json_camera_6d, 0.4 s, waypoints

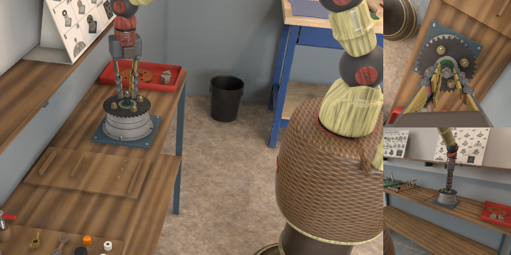R -205 -117 1366, -6 84 54, -94 14 -32, 27. Base. Camera 800, 6 -84 -54
{"arm": {"position": [-0.205, -0.117, 1.366], "rotation": [0.343, 0.524, -0.779, -0.937, 0.138, -0.320], "gripper": 0.027}, "base": [0.000, 0.000, 0.000]}

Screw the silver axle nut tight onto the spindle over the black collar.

{"arm": {"position": [-0.205, -0.117, 1.366], "rotation": [0.251, 0.537, -0.805, -0.966, 0.083, -0.245], "gripper": 0.013}, "base": [0.000, 0.000, 0.000]}
